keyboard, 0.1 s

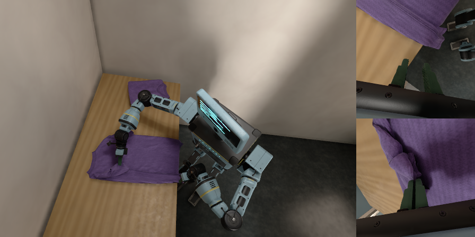R -188 1374 593, -1 82 -58, 3 58 82, 3. L 241 1313 470, -25 97 1, 92 24 31, 30. Base. Camera 1436, 13 80 59, 99 -16 0

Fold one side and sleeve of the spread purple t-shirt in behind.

R> a1 r2 w9 x3
